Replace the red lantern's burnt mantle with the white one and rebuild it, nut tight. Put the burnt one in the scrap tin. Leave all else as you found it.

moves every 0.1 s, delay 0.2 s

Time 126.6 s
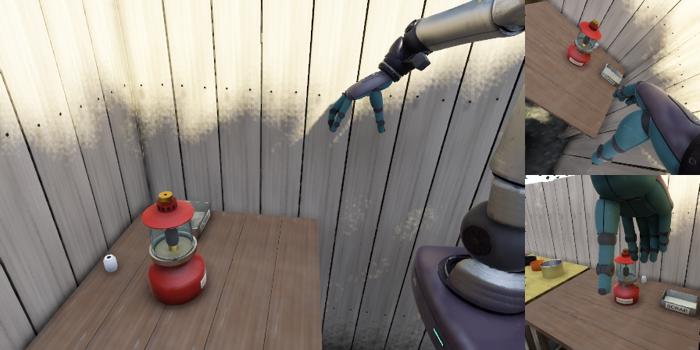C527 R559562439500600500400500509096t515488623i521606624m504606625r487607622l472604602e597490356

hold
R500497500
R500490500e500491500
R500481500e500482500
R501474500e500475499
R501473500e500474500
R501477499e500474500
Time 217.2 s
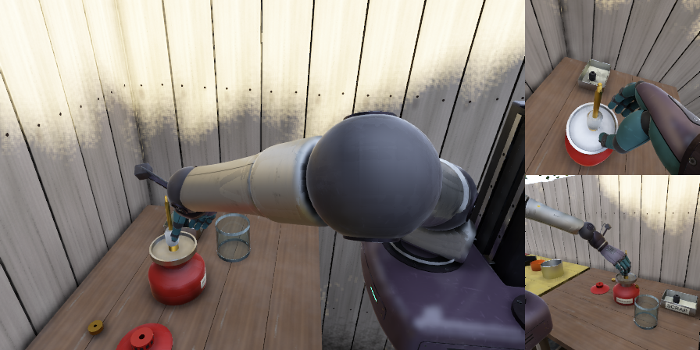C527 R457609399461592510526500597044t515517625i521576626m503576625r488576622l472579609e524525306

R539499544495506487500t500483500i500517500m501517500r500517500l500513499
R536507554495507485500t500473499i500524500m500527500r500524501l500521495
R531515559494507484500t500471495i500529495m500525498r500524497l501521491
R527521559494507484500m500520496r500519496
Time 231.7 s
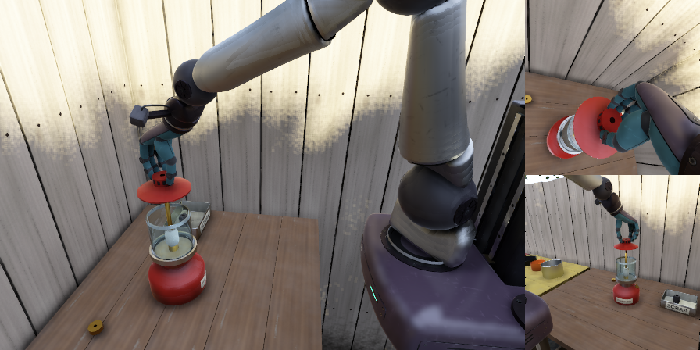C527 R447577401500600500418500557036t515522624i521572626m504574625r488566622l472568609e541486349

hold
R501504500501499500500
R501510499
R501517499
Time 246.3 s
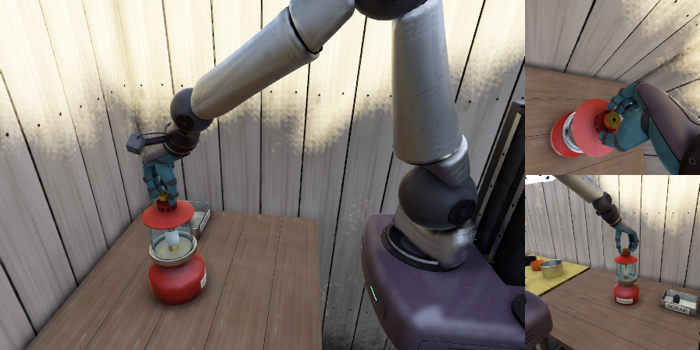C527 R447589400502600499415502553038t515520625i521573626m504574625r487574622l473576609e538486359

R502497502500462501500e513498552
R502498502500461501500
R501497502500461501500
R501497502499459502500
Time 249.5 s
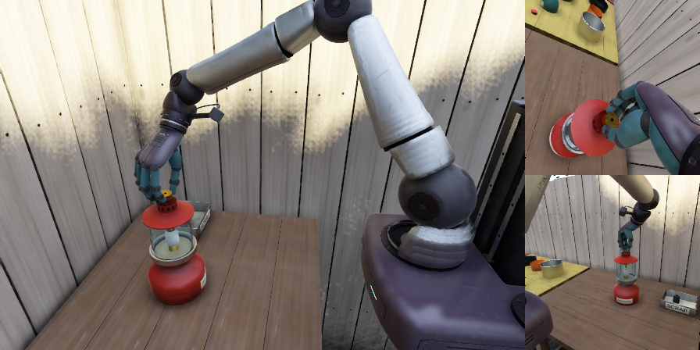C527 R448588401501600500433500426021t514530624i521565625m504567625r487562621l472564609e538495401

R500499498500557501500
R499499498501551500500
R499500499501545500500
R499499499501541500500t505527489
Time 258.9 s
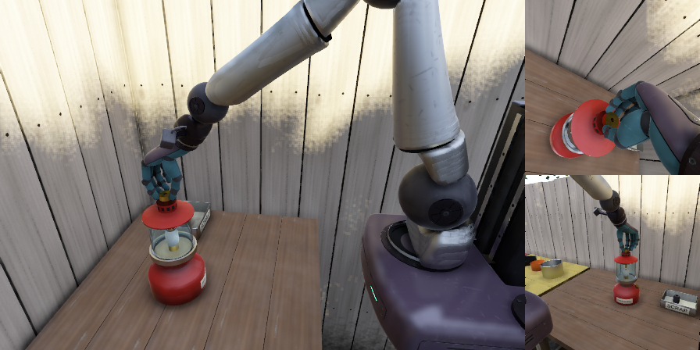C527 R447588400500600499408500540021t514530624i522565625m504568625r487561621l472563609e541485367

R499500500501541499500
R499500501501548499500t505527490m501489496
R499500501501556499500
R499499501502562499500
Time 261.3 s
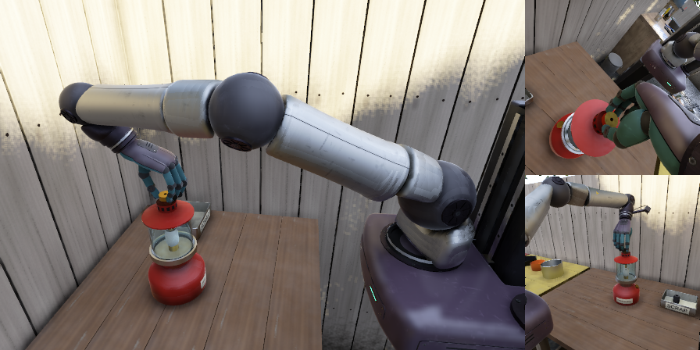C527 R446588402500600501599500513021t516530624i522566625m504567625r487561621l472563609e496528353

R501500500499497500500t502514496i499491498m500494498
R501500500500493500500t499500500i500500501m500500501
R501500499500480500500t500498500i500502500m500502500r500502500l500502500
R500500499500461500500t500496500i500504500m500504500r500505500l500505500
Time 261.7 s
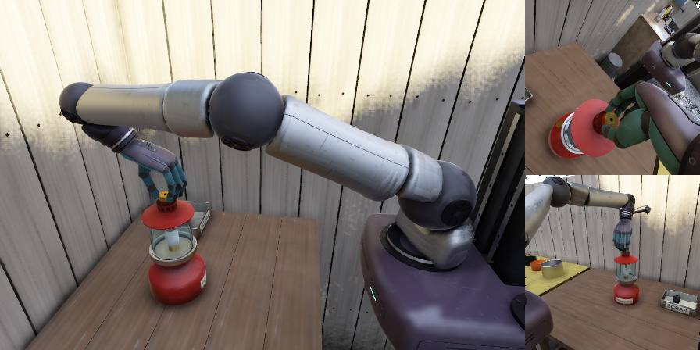C527 R446588402500600500599500516023t516529624i522567626m504568626r487561621l472563609e496527352

R500500499500446500500t499491500i500507499m500508499r500511500l500511500
R501499498500437500500t499491500i499507499r500510500l500511500
R502498499501434500500t499495500i499503500m500502500r500507500
R502498499501433500500i499500500
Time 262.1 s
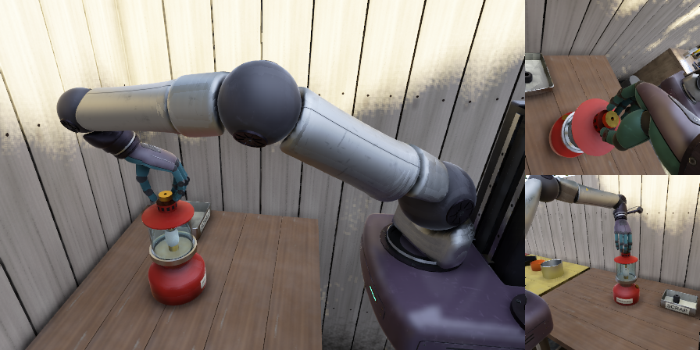C527 R446588401500600499576500565038t515521624i522574625m504575625r487571621l472573609e504519341

R502498499501433500500m500498500l501500500
R502499499501433500500
R502499499501433500500
R502500499500433500500
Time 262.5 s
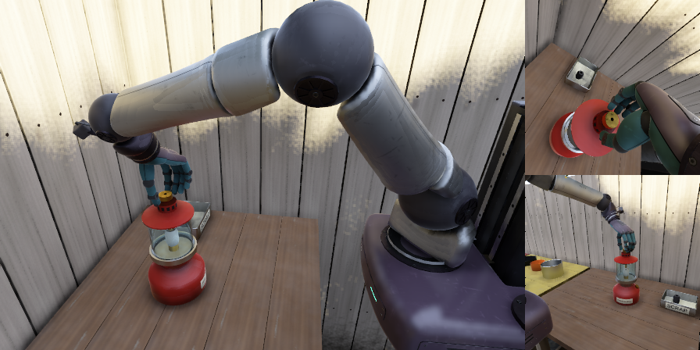C527 R446588401500600500498500600039t515520624i521574625m504574625r487574621l473576609e520504335

R503500499500437501500
R503499500500444501500
R503498500501451501500
R502497500501455501500e524482556
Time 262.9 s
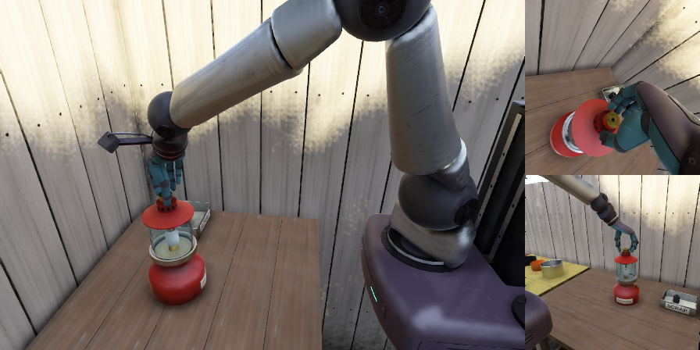C527 R447589400501600499438501578039t515520624i521574625m504574625r487574621l473576609e534490349

R502497501500458501500e521488555
R502497501500461501500
R502497502500462502500e515497553
R502497502500461502500
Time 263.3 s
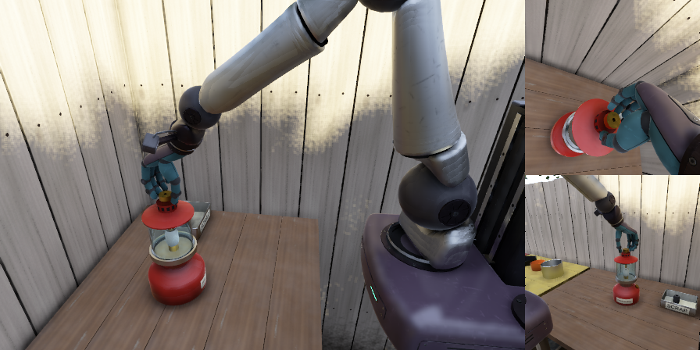C527 R447589400502600500405501533039t515520624i521574625m504574625r487574621l473576609e540485367

R502498502500460501500e510505551
R502497502500460501500
R502498501499454501500
R502498501499445501500
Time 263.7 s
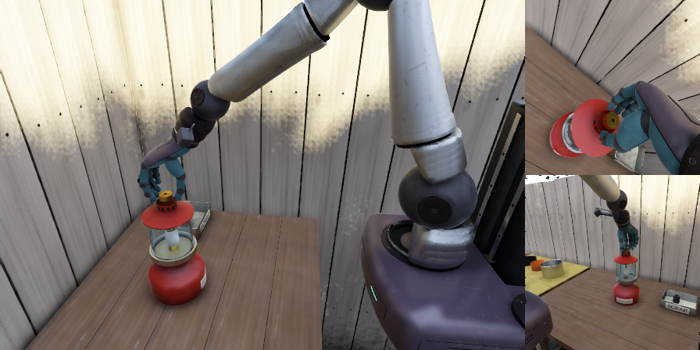C527 R448589400501600501400501492039t515520624i521574625m504574625r487574621l473576609e544486385

R501498502499438501500
R501498503499435501500
R502499504499434500500
R502500504499434500500e461542531
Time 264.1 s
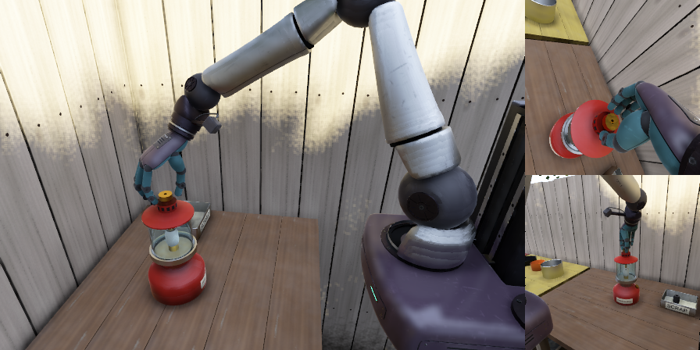C527 R447588400500600501428501430039t515520624i521574625m504574625r487574621l473576609e540495402

R502500503499434500500
R501500502500434499500
R501501502500434499500
R501501501501435499500
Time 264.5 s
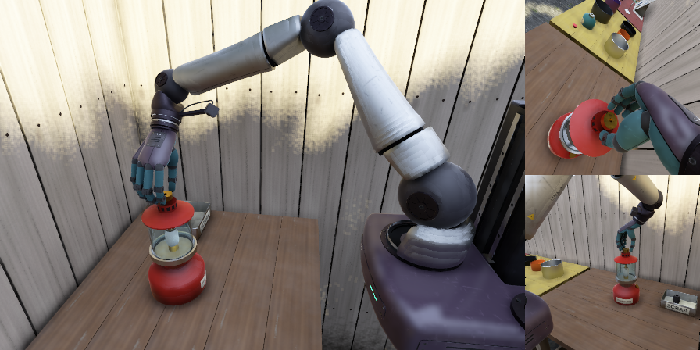C527 R447588401499600500499500400039t515520624i521574625m504574625r487574621l473576609e526509411

R501500501500443499500
R500499500501455499500t500502500i500498500m500498500r500498500l500499500
R501499500501470499500t500512500i500488500m500488500r500488500l500489500
R501500499501483499500
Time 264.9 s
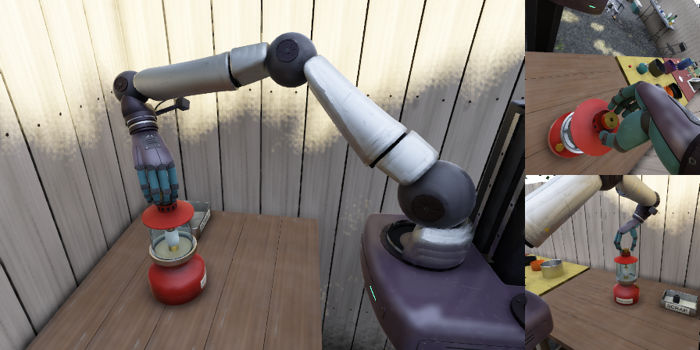C527 R447588402499600499563500423038t515520624i521573625m504573625r487573621l473576609e512521408

R501500500501491499500t500505499i500498499m500499499r500495500l500494500
R501500500501495499500t501512496i499495498m500499498
R501500500500505500500t502524491i499489496m500496497r500501500
R502499499500519500500t502522493m500494498
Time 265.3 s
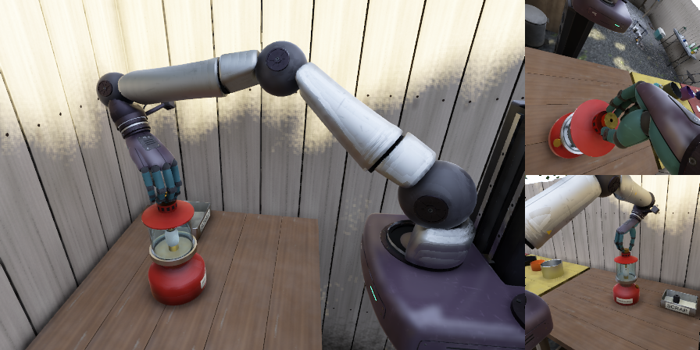C527 R447588402500600500575500434023t516529624i521567625m504568625r487565622l473566610e509523405

R502499499500536500500t501517495m500493498r500498500l500499500
R503499498500550500500t501518494i499488497r500498500l500498500
R502499498500559500500t501517494
R502499498500564501500
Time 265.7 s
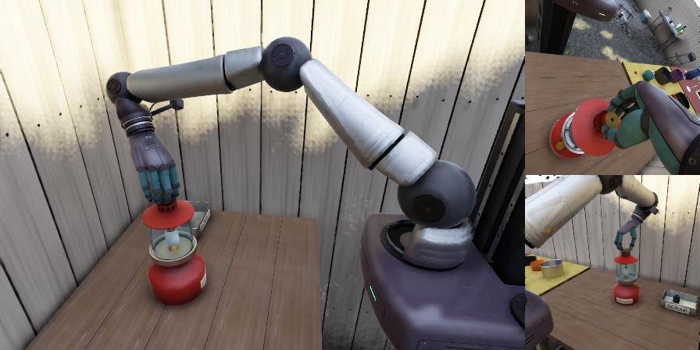C527 R447588402500600500548500412022t516530624i521567625m503567625r487563622l473566610e515519409

R502499498500565501500i500489497
R501499498500565501500t500518494
R500499497499565501500
R500499497500565501500
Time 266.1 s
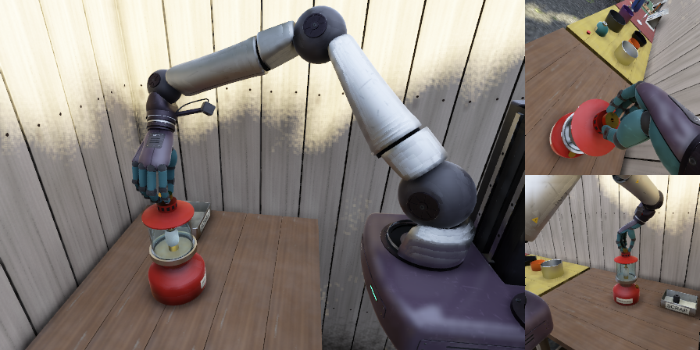C527 R448588401501600500465500406022t515529624i522566625m503567625r487563621l473565610e531504410

R500499498500565501500t501521493
R500499498500564501500t502524492i499488497m501493498
R499499499500559501500t503527490i499486496m501492498
R499499499501551501500m501491497
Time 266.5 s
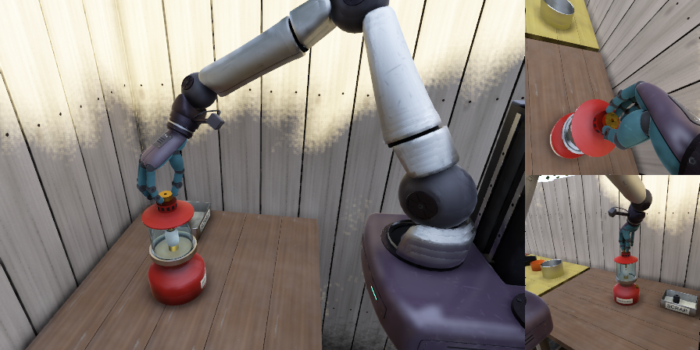C527 R448588401501600499413500450021t514529623i522565625m504567625r487563621l473565610e543491398

R499500499501545500500t504528489i498484494m501488496r500498500l500498500
R499500499501541500500i498484495
R499499500501539500500e491494447
R500499500501538500500
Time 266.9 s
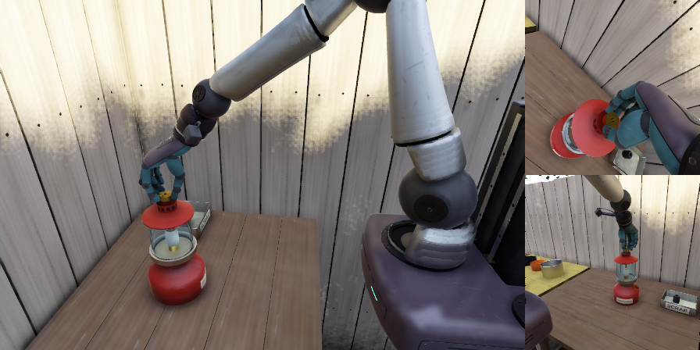C527 R447588400500600500400501506021t514530624i521565625m504567625r487561622l472563610e544485381

R500500500500537500500e486502448
R500500500500538500500e484506449
R500500501500539500500
R500500501501541500500
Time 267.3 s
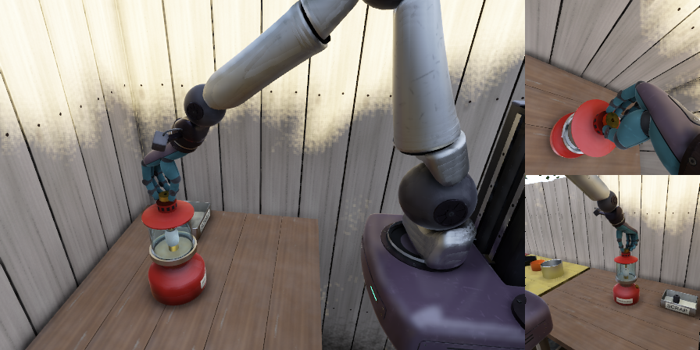C527 R447588400500600499413501549021t514530623i521565625m504567625r487561621l472563609e540485363

R500500501501548499500
R500499501501556499500e466533444
R500499502501562499500
R500499502501565500500
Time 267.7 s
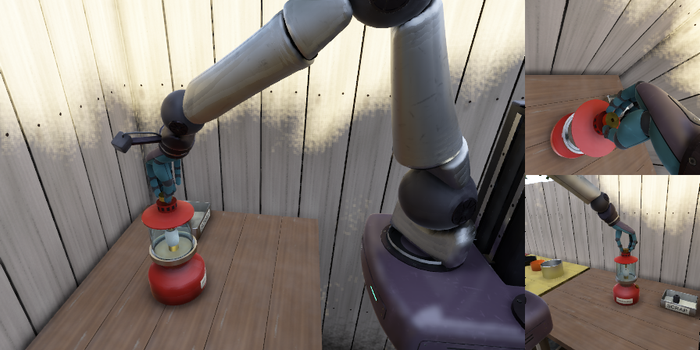C527 R446588400500600499452501588021t514530623i521565625m504567625r487561621l472563609e531492344

R501499502501565500500
R501500502500565500500
R501500502500565499500
R502500501499562499500
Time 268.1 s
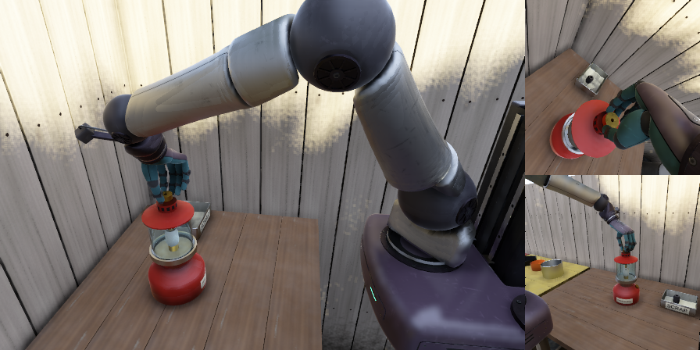C527 R446588401499600500537500593021t515530624i521565625m504567625r487561621l472563609e516508334

R502500501499545499500
hold
hold
R502499499500502500500t504525491i499485495m500489496
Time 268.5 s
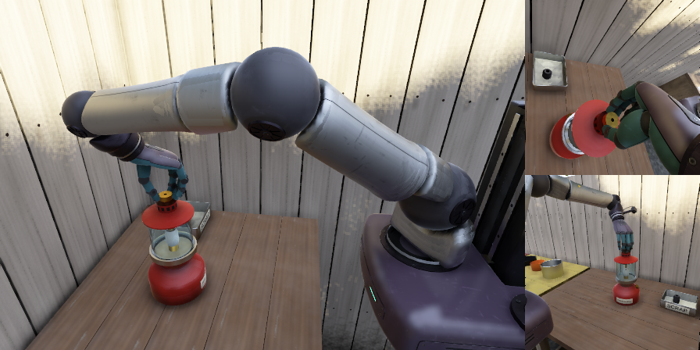C527 R446588402500600500576500565021t515530623i521566625m504567625r487561621l472563609e504520340

Rt504528489i499483494m500488496
hold
Rt503527489
R502500500499509500500
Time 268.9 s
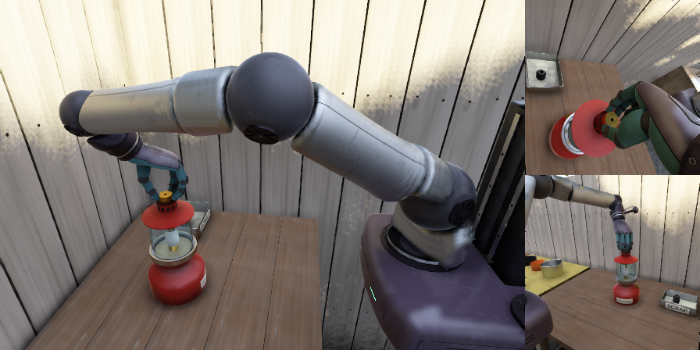C527 R446588401500600501577499564021t516531624i522566626m504567626r487561621l472563609e503520340

R502500501499530501500
R502500501499543500500
R502500501499543500500t501527490
R502499500499532500500t500524491i499484494m501489496
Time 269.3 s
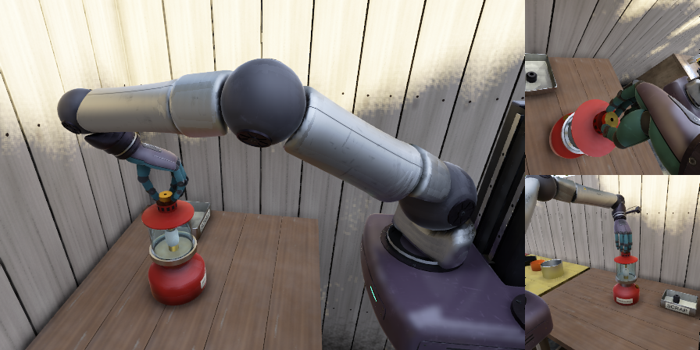C527 R446588402500600501591500541020t517531624i522566625m504567625r487561621l472563609e499524346

Rt501527490i499482494
R502500499500507500500
Rt501527489i498483494
hold
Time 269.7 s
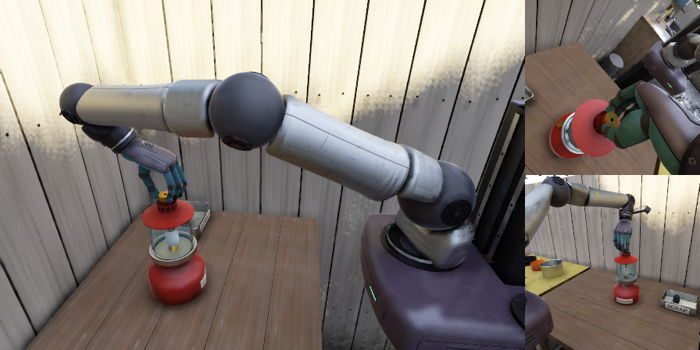C527 R446588402500600500599499513021t516530624i523565625m504567625r487561621l472563609e496528353

hold
R501500499499495500500t500516495i499490497m500494498
R501500499499488500500t500501500i500499500m500499500
R501500499500470501500t500498500i501502500m500502500r500502500l500502500
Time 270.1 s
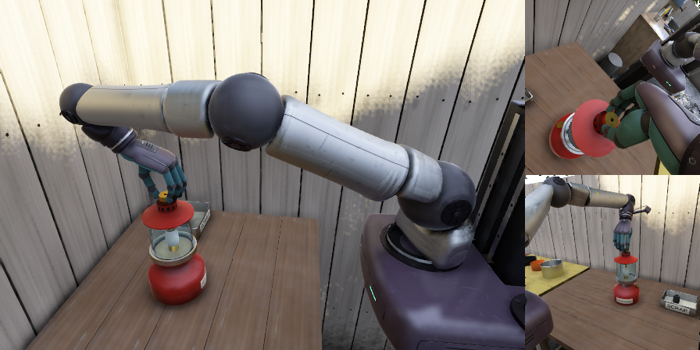C527 R446588402501600500599499514021t516530624i522566625m504567625r487561621l472563609e496528353

R501500498500452501500t500496500i501503500m500504500r500505500l500505500
R500499498500440500500t499491500i500507500m500508500r500511500l500513500
R501498499501434500500t499491500i499507500m500508500r500511500l500511500
R501498500501433500500t499495500m500502500
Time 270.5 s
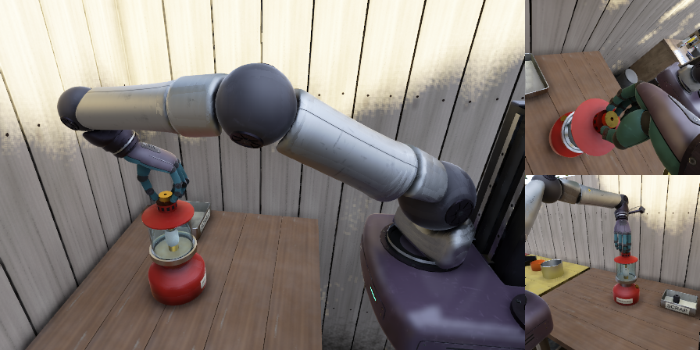C527 R446589401500600499577501564034t516523624i522572626m504573626r487568622l472572610e502521343

R502499499501432500500i499500500
R502499499501432500500t499500500
R503499499501432500500
R503499499501433500500
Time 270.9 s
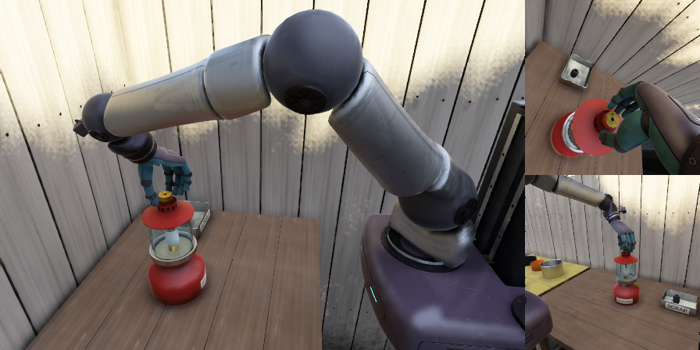C527 R446588401500600499518501598039t516520624i521574626m504574626r487574621l472575610e518506335

R503500499501434500500
R503500499501440500500
R503499499501447501500
R503498499501452501500
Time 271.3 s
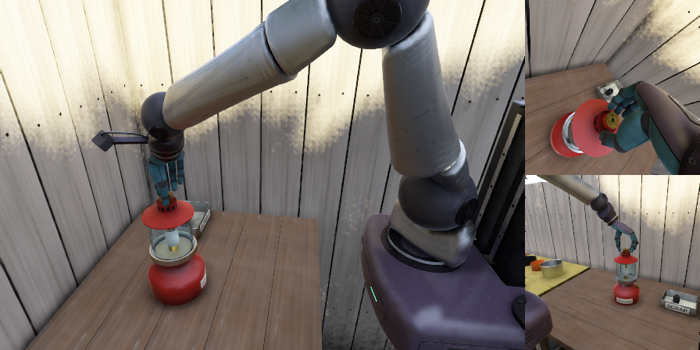C527 R447589400501600499445502583038t515520624i521574626m504574626r487574621l472575610e532491346

R503498500501456502500e523484557
R503497501501459502500e520490555
R503497502501460502500e517495553
R502498502501461501500
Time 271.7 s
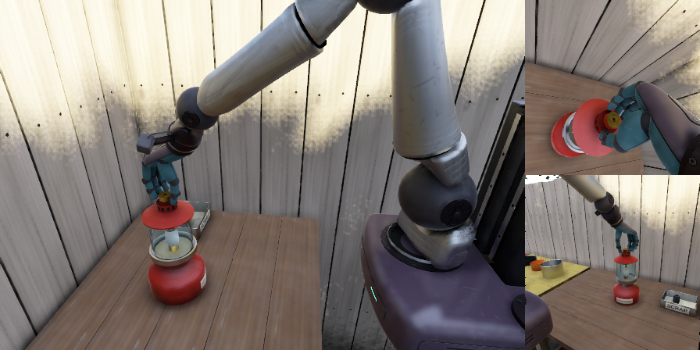C527 R447589400501600499410501544038t515520624i521574626m504574626r487574621l472575610e540485365

R502498502500460501500e511503553
R502498501500459501500
R502498501500456501500
R502498501500449501500
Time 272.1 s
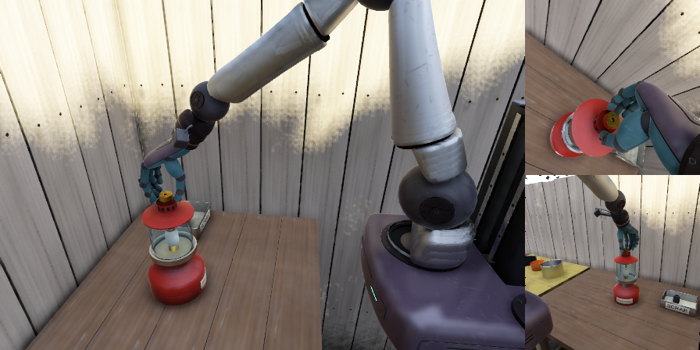C527 R447589400501600500400501499038t515520624i521574626m504574626r487574621l472575610e543486383

R502498502500441501500
R502499503499436501500
R502499503499434501500
R502500503499433501500
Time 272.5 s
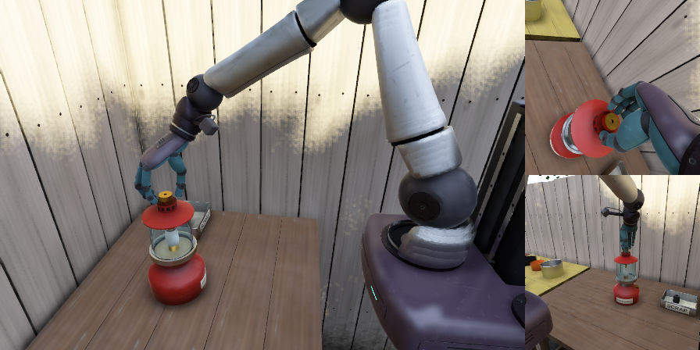C527 R447588400501600500421501438038t515520624i521574626m504574626r487574621l472575610e541493401

R502500502500433501500
R502501502500434500500
R501501502500434500500
R501501502501434499500
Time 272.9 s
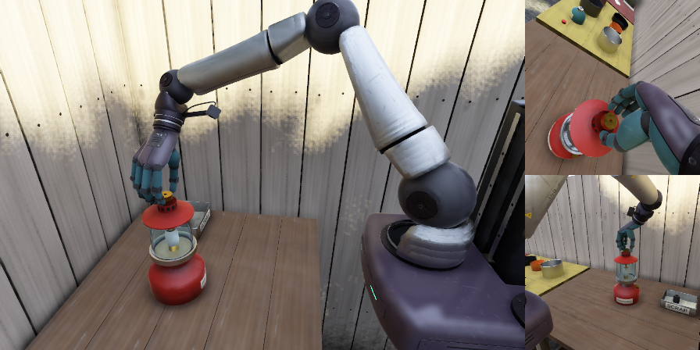C527 R448588401499600500489500401038t515520624i521574626m504574626r487574621l472575610e528507412

R500501501501437499500
R500501500501448499500
R500500499500461499500t500508500i500491500m500491500r500492500l500493500
R501500499500476500500t500511500i500488500m500488500r500488500l500489500
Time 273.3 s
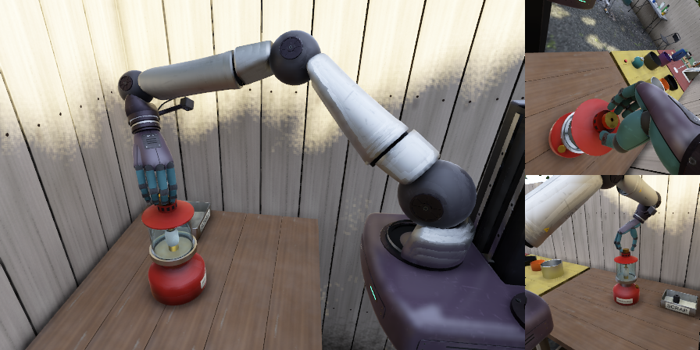C527 R447588402500600500558500419038t515520624i521574626m504574626r487574621l472575610e513521409

R501500499501487500500t500508500i500494499m500495499r500493500l500493500
R501500500501493500500t501506498i500496498r500496500l500496500
R501500500501499500500t502517494i499491496m501497497
R501500500500511500500t503527489i499485495m501493497
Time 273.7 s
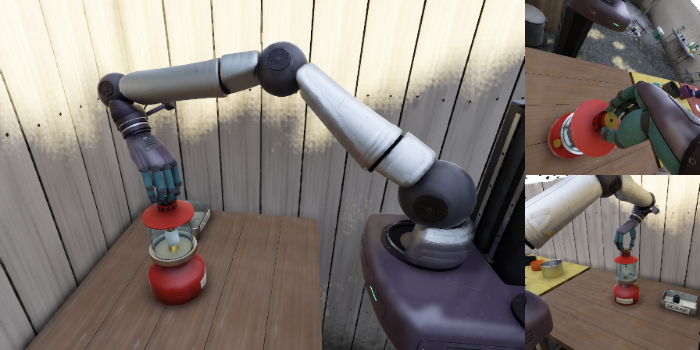C527 R447588402500600500575500434024t515528624i521567625m504567625r487564622l472566610e510523406

R502499499500527500500
R503499499500544500500i499484495m500491497r500499500l500498500
R503499498500555500500t502525491
R503499498500562500500r500499500
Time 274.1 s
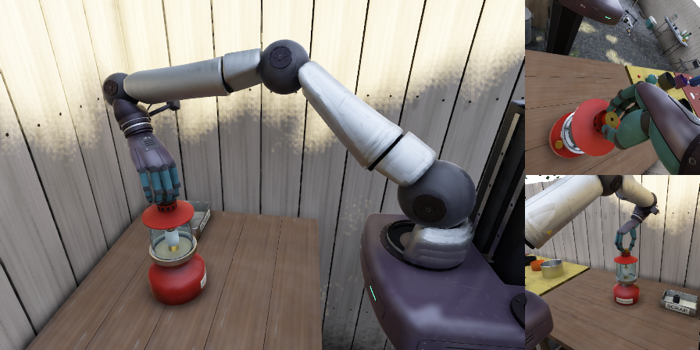C527 R447589402500600500548500412021t516530623i521566625m504567625r487562622l472564610e514520409

R502499498499565500500
R502499497499565501500
R501499497500565501500
R501499497500565501500e539456470
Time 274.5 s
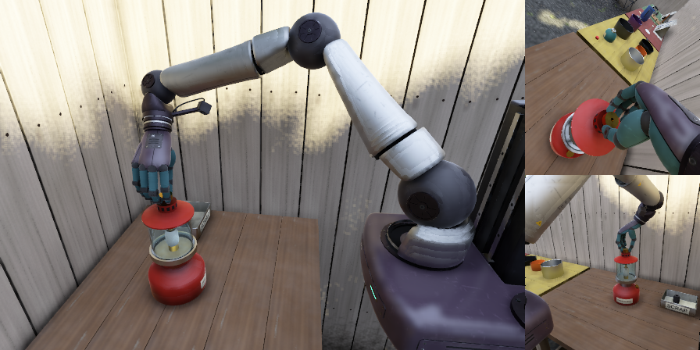C527 R448589402501600500484500401021t515530623i521566625m503566625r487562622l472563610e529507412

R500499497500565501500
R500499497500565501500
R500499498500563501500
R500499498500556501500
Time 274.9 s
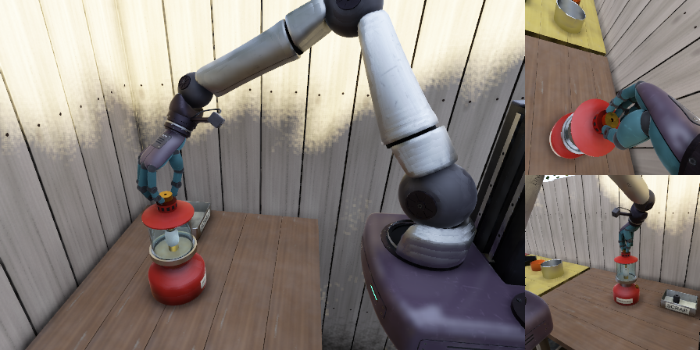C527 R448589401501600500419500441021t515530623i521565625m503566625r487562622l472563610e541493401

R500499498501548500500
R500499499501543500500
R500499499501540500500
R500499499501538500500e490496448
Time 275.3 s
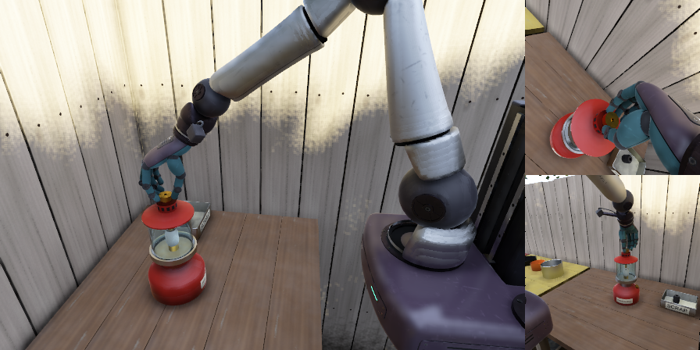C527 R448589400501600499400501500021t515530623i521566625m503566625r487562622l472563610e544486383

R500499499501537500500e488500449
R499499499501537500500e486504449
R499500499501538500500
R499499500501540500500
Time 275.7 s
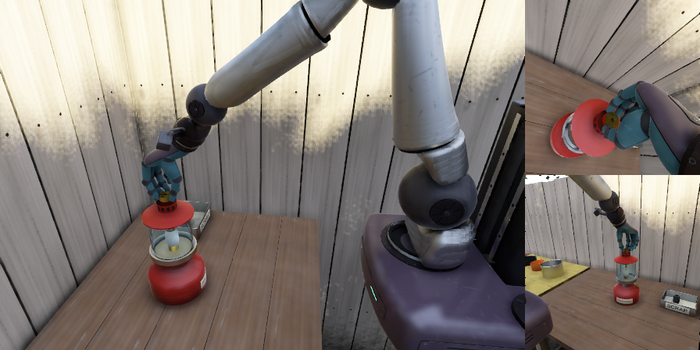C527 R447589400500600499410501544021t515530623i521566625m503567625r487562622l472563610e540485366

R499499500501544500500e476519443
R499499501502552499500
R499499501502559499500
R500499501502563499500
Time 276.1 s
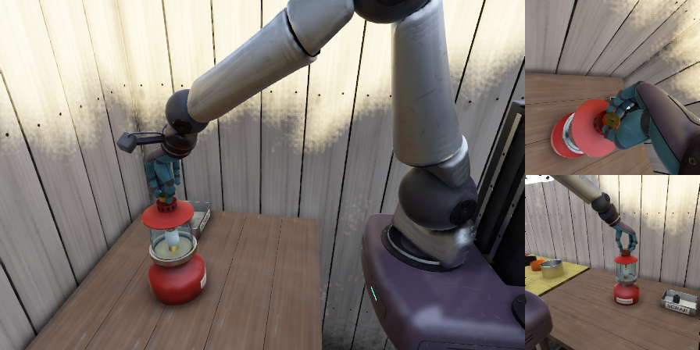C527 R447589400500600499452501588021t515530623i521566625m503567625r487562622l472563610e533491347

R500499501501565499500
R500499502501565499500
R501499502500565499500
R501499502500564499500
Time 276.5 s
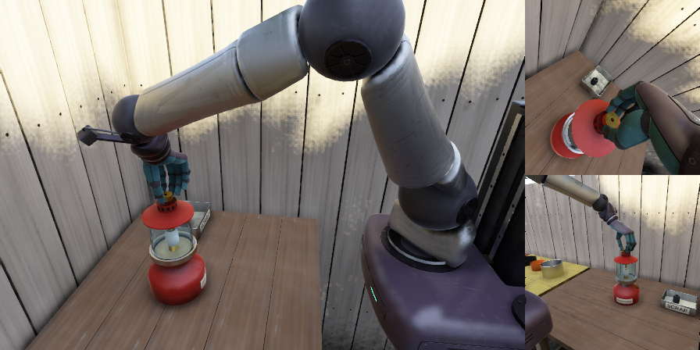C527 R446589401499600500518500598021t515530623i521566625m503567625r487562622l472563610e518506335

R502499501500555499500
R502499500500534498500
hold
R502499499499504499500t502519493i499488497m501492498
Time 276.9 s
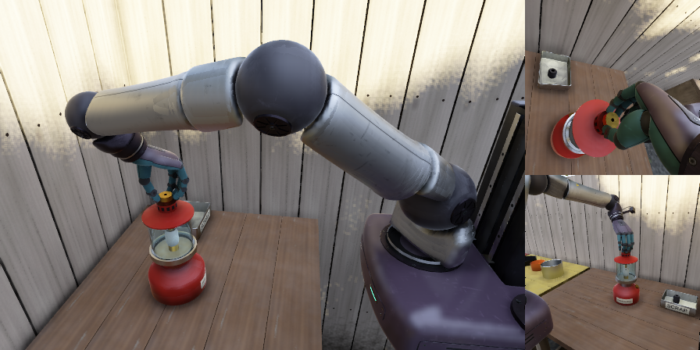C527 R446589402500600501574500567021t515530623i521565625m503567625r487562622l472563610e505519340

Rt502518494
Rt502521492i499486496
R502500500500502500500t503526490i499483495m501490497
R502500500500520500500
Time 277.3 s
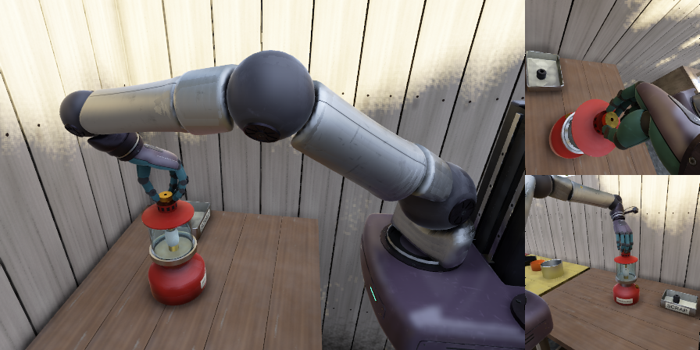C527 R446589401500600500576500564022t515530623i521566625m504567626r487562622l472563610e504520341

R502500501500539500500t503525490
R502500501499545500500
R502500501499539500500
R502499500499524500500
